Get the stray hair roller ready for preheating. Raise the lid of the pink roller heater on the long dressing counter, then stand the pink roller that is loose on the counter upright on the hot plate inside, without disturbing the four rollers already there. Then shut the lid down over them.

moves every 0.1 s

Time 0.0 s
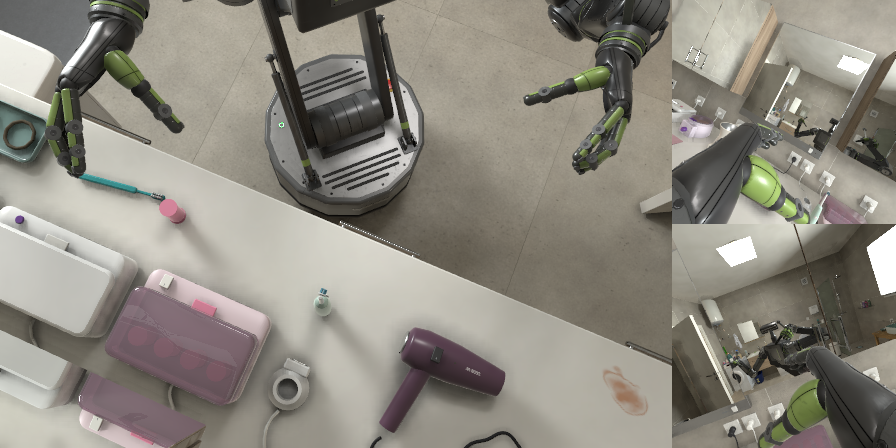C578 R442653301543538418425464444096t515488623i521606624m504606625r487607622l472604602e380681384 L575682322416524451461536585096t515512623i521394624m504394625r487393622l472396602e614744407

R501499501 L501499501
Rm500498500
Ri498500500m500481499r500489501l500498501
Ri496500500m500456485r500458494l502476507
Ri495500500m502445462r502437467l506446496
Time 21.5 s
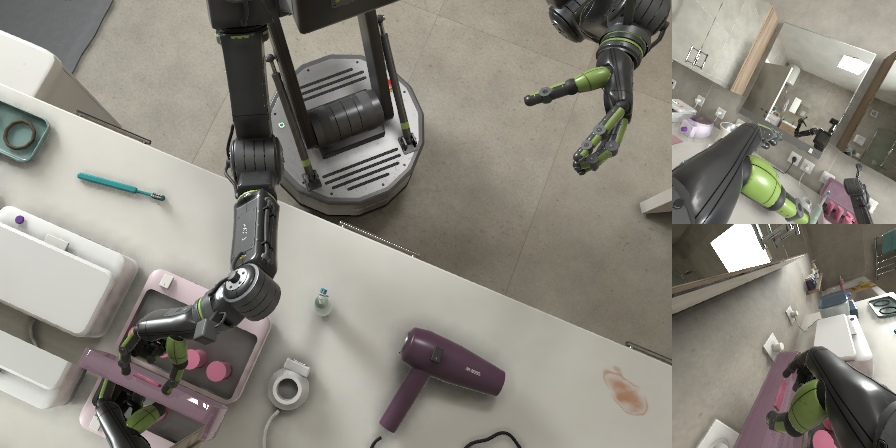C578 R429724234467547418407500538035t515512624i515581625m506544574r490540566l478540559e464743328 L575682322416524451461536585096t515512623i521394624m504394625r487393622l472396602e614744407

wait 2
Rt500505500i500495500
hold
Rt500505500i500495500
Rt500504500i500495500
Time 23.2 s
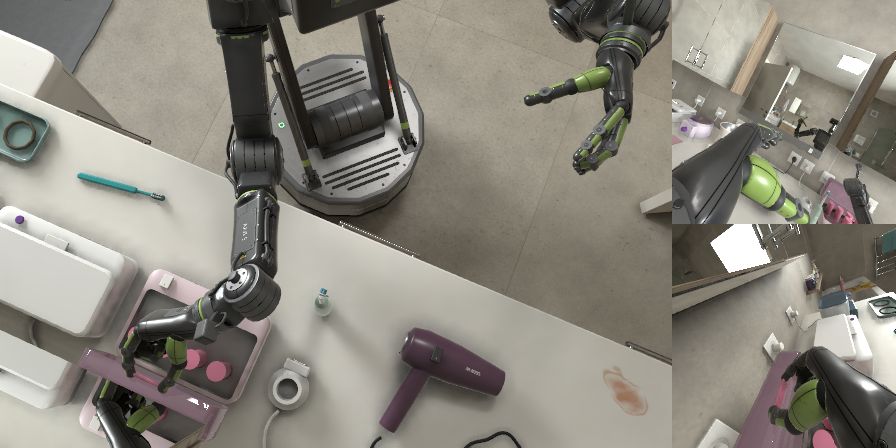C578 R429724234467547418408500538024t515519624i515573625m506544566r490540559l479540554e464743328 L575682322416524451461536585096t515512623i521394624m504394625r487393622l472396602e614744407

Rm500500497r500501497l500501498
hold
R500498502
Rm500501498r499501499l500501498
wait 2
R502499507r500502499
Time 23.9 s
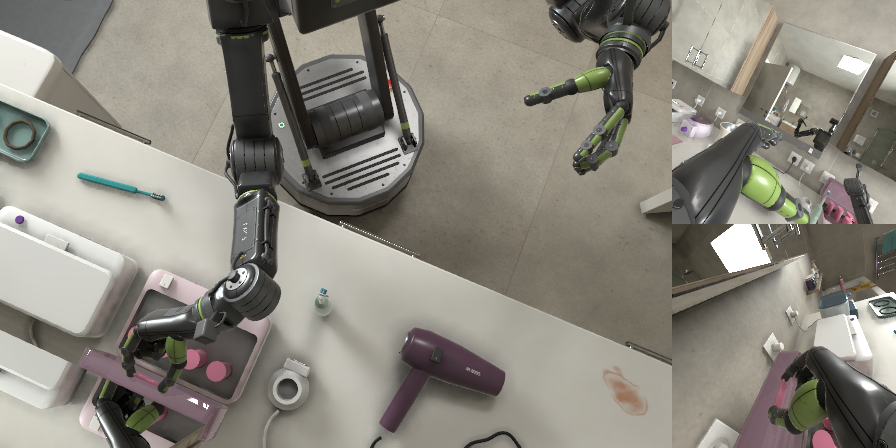C578 R429724234467547418407500538025t515519624i515573625m506545563r490542557l478542551e464743328 L575682322416525451461536585096t515512623i521394624m504394625r487393622l472396602e614744407

R505500514
R508502522e499514512
R511505528e491517515
R513510532e492520520
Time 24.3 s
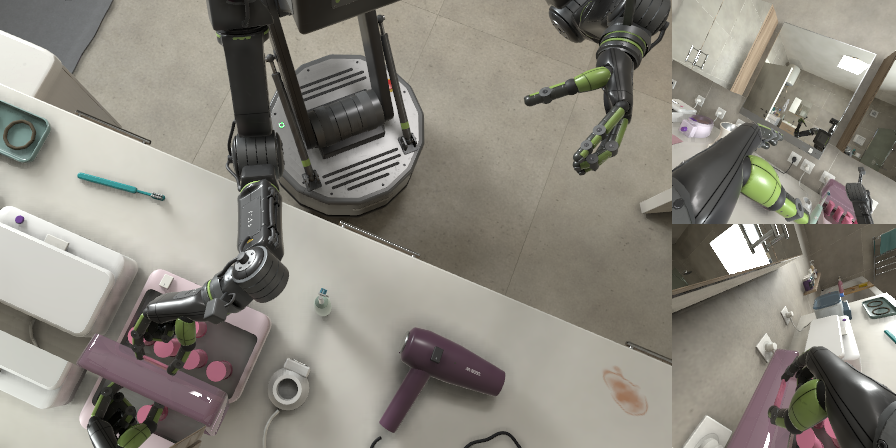C578 R433725242467547418407500538025t515519624i515573625m506545563r490543556l478542551e463748332 L575682322416524451461536585096t515512623i521394624m504394625r487393622l472396602e614744407

R513514533
R513519532
R512523530
R511526527
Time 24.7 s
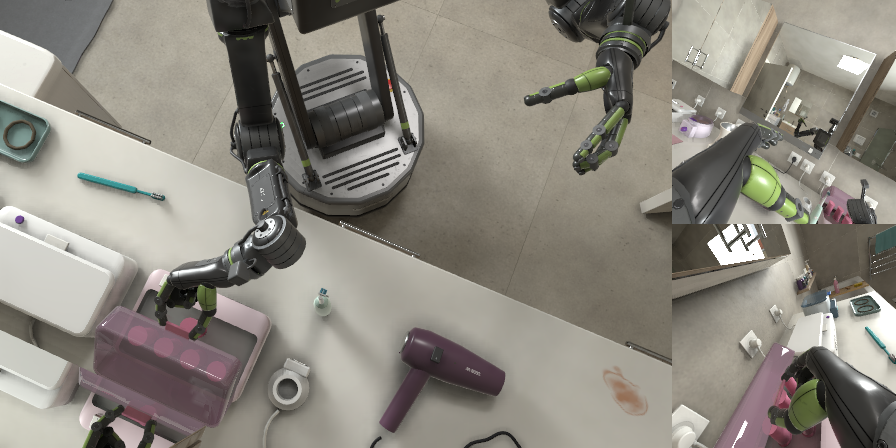C578 R437732254467547418407500537025t515519624i515573625m506545563r490543556l478542551e463758344 L575682322416525451461536585096t515512623i521394624m504394625r487393622l472396602e614744407

R510529524
R508530520
R506530516e497512523
R504526512
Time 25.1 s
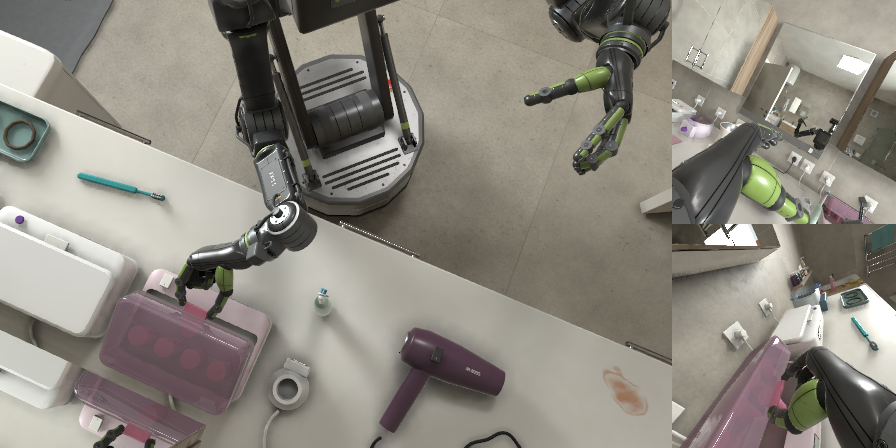C578 R441747264467547418407500538025t515519624i515573625m506545563r490543556l478542551e463765355 L575682322416525451461536585096t515512623i521394624m504394625r487393622l472396602e614744407

R503523508
R502518505
R501513503
R501509503500500500500
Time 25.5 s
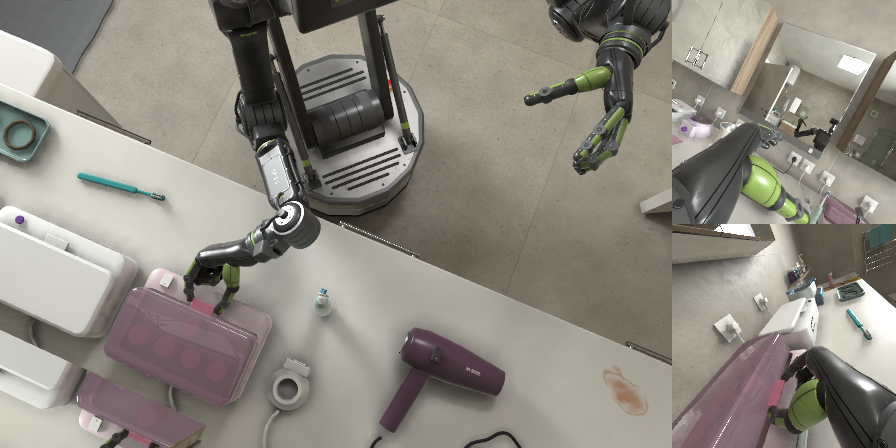C578 R442755266467547418407500538025t516519624i515573625m506545563r490543556l478542551e462767360 L575682322416524451461536585096t515512623i521394624m504394625r487393622l472396602e614744407

R500505502t500512498i501490498
R500502501t500504500i500497500
Rt500499500i500501500
Rt500497500i500503500
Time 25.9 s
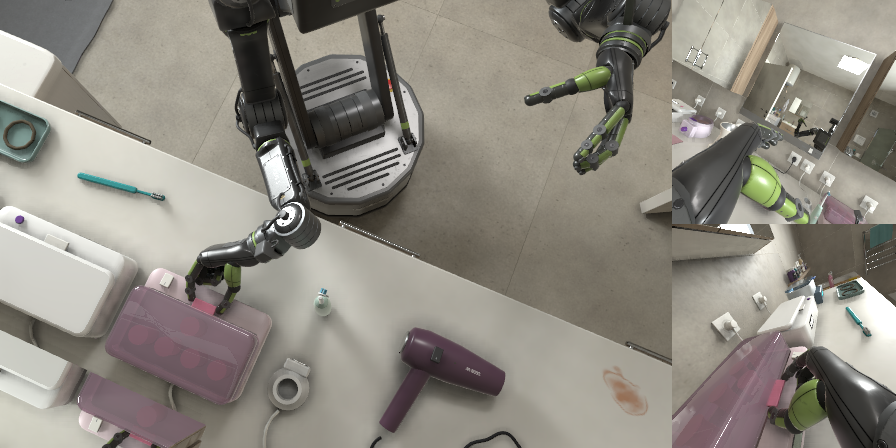C578 R442757266467547418407500538026t516518625i515574625m506545563r490543556l478542551e462767361 L575682322416524451461536585096t515512623i521394624m504394625r487393622l472396602e614744407

Rt500495500i500504500
hold
hold
Ri500501500
hold
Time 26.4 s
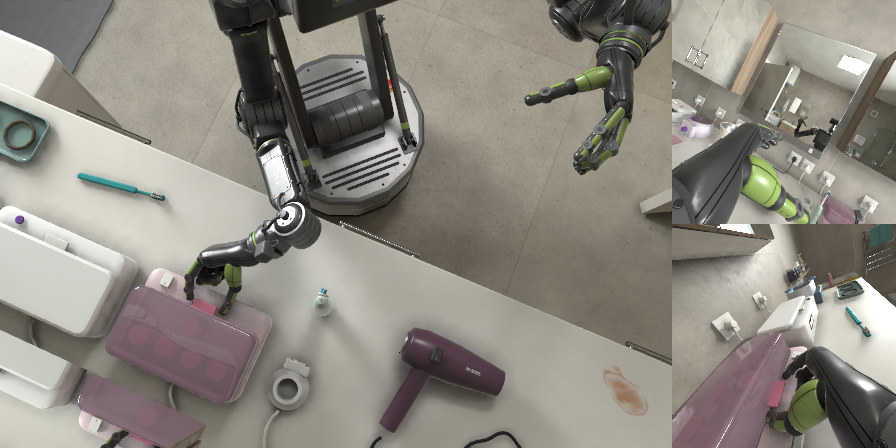C578 R442757266467547418407500538033t516513625i515578625m506545563r490543556l478542551e462767361 L575682322416524451461536585096t515512623i521394624m504394625r487393622l472396602e614744407

hold
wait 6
R502493507t500495500i500507500m500499505r500498504l500499504
R505486515501500500500m500499506r500499503l500499503
R507476520506500498500t499489500i500512500m500500507r500498507l501498505
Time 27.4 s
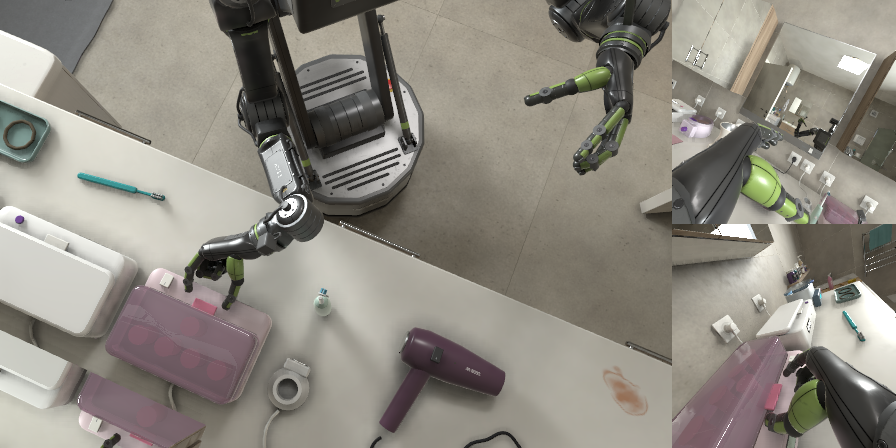C578 R444754270467549419407500538040t516509625i515584625m506544568r490542559l478540554e463767362 L575682322416524451461536585096t515512623i521394624m504394625r487393622l472396602e614744407

R508468522510500495500m500500506r500499504l500500503e511495488
R510462522513500494500m500500505r500500504l500500503e514490479
R510460523515500494500t500498500r500500502l500500503e519486474
R510459523515500494500m500500502r500500502l500500502e531481472
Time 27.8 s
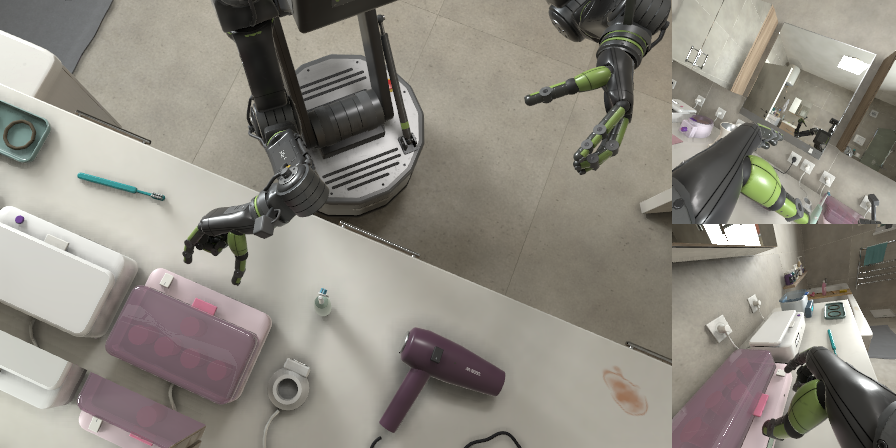C578 R448738280472566430407500537051t515501625i515591625m506544573r490541564l478540558e469764355 L575682322416524451461536585096t515512623i521394624m504394625r487393622l472396602e614744407

R509462522514500494500r500500502e543478477
R506476515509501496500r500500502l501500501e533483486
R502491506r500499501e514492495
hold
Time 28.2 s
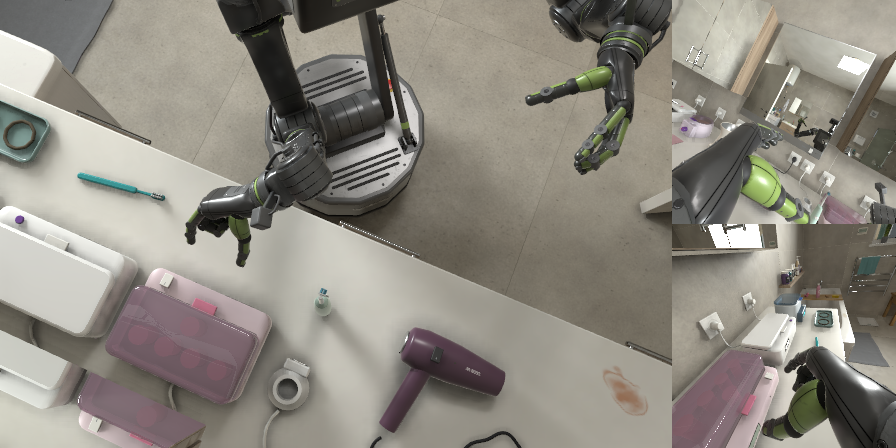C578 R450731285475574438407500538051t515501625i515591625m506544574r490540566l479540559e481757349 L575682322416524451461536585096t515512623i521394624m504394625r487393622l472396602e614744407

R498499500500500500500l500499501
hold
hold
hold
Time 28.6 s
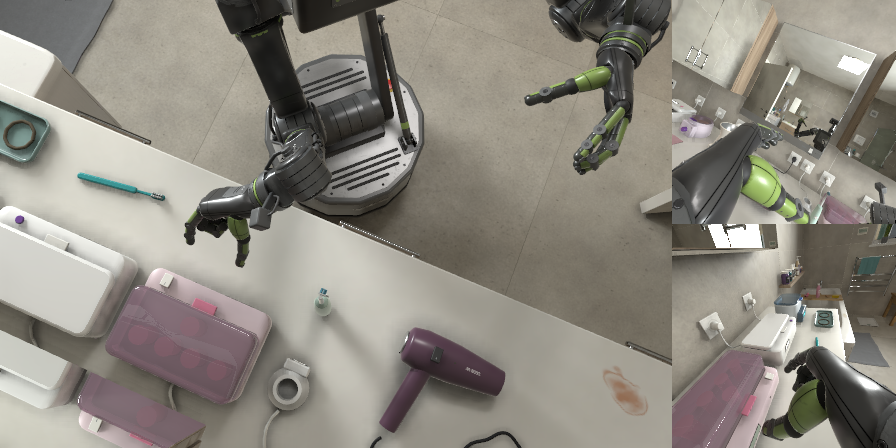C578 R450731285475574438407500538051t515501625i515591625m506544574r490540566l479539560e481757349 L575682322416524451461536585096t515512623i521394624m504394625r487393622l472396602e614744407

hold
hold
hold
hold
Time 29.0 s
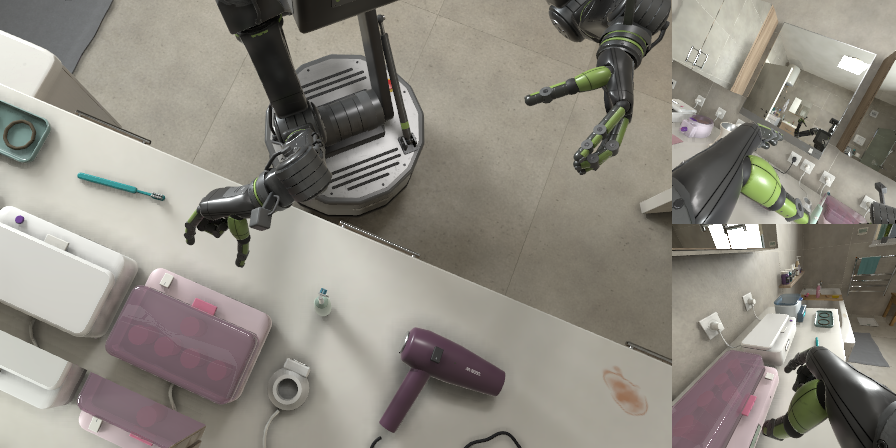C578 R450731285475574438407500538051t515501625i515591625m506544574r490540566l479539560e481757349 L575682322416524451461536585096t515512623i521394624m504394625r487393622l472396602e614744407

done
